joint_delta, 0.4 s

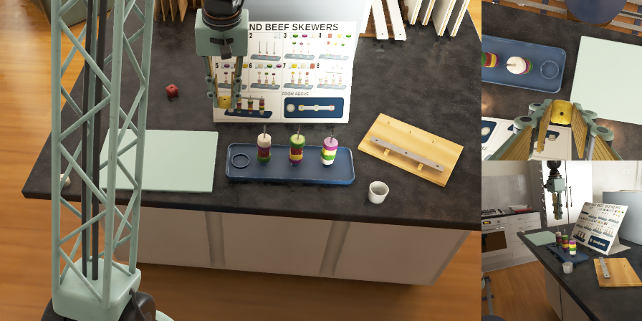R joints 11 25 113 1 41 -16, 687 -124 202, 1 1 -100, -7 100 1, 32. Torso joints 163. Camera -220 -251 1018, 65 6 -76, 9 -100 -1

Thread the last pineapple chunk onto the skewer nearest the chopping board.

R578485514487507447496
